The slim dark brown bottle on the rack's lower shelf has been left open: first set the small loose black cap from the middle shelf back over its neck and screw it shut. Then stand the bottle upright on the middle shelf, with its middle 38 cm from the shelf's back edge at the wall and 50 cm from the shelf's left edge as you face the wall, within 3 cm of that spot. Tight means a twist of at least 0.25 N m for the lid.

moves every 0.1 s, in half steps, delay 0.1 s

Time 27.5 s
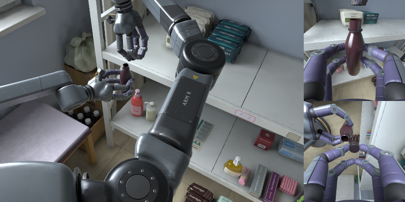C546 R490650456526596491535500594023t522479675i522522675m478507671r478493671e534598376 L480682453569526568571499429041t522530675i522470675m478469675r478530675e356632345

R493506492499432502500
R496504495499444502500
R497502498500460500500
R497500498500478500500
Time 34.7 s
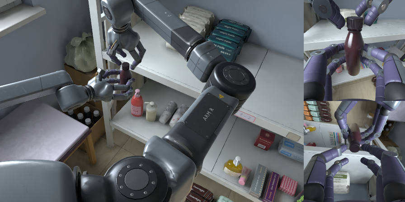C546 R482657458509596526406500533039t522471676i522529676m478528676r478472676e550606366 L480682453569527568571499429041t522529675i522469675m478468675r478529674e356631345

R498484503500474500500
R496486502500472500500
R494490501500474500500
R496494499500480500500
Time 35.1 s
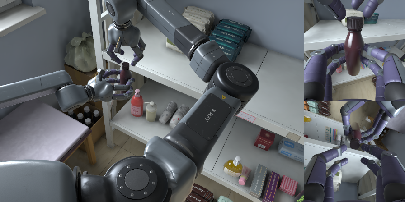C546 R481654459504596527401500514038t522471676i522529676m478528676r478472676e552606365 L480682453569527568571499429041t522529675i522469675m478468675r478529674e356631345

R498496499500486500500
hold
hold
hold
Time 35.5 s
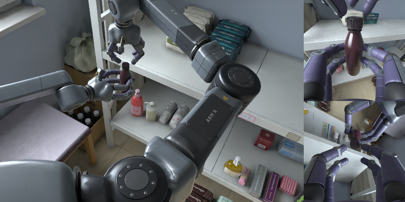C546 R481654459501596527400500505038t522471676i522529676m478528676r478472676e552606365 L480682453569527568571499429041t522529675i522469675m478468675r478529674e356631345

Rt500506500i500495500m500495500r500505500
hold
Rt500506500i500494500r500505500
Rt500504500i500495500m500495500r500505500 Li500531488r500471490
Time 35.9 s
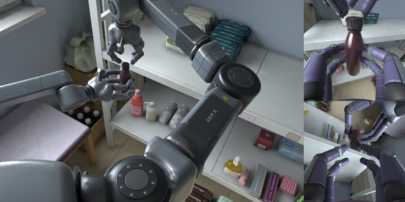C546 R481654459501596527400500505028t522477676i522524676m478524676r478476676e552606365 L480682453569527568571499429041t522529675i522469675m478468675r478529674e356631345

Rt500505498i500493498m500494498r500506498
Rt500502500i500498500m500498500r500502500
hold
Rm500501501
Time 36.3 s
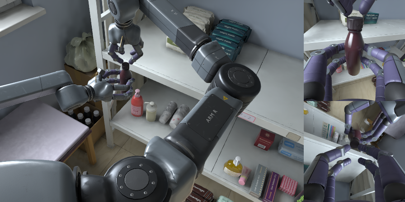C546 R481654459501596527400500505020t522480676i522520676m478520675r478480676e552606365 L480682453569527568571499429041t522529675i522470675m478469675r478530674e356631345

hold
hold
R497502498
R495504496
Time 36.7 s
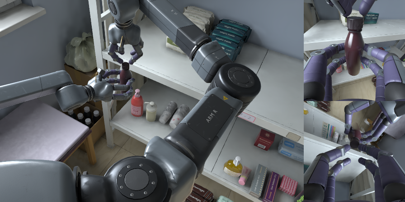C546 R480654459501596527400500505021t522480676i522520676m478521676r478479676e552606365 L480682453569527568571499429041t522529675i522470675m478469675r478530674e356631345

R497506498
R498508499
R500508500
R500508500t500501500i500495500m500496500r500504500
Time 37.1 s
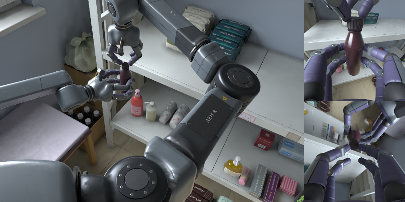C546 R480656459501596527400500505021t522480676i522520676m478521676r478479676e552606365 L480683453568527568571499429041t522529675i522469675m478469675r478530675e356631345

R500510500i500499500r500505500
R500510497m500495500r500505500
R501512498m500495500r500505500
R501514498m500495500r500505500
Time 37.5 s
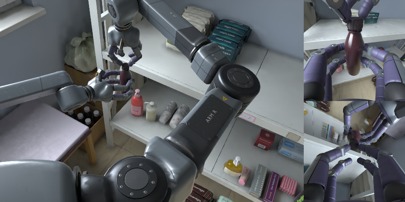C546 R480656459501596527400500505020t522481676i522520676m478515676r478486676e552607365 L480683453568527568571499429041t522529675i522470675m478469675r478530675e356631345

R500516500m500495500r500505500
R500518500m500495500r500505500
Rm500495500r500505500
Rm500495500r500505500
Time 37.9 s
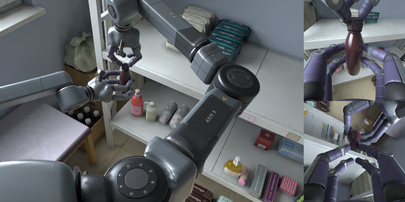C546 R480657459501596527400500505021t522480676i522520676m478510676r478491676e552607365 L480683453568527568571499429041t522529675i522469675m478469675r478530675e356631345

Rt500505498i500493498m500494497r500506497
Rt500506498i500492498m500494497r500507497
R501516498r500506497
R501520498
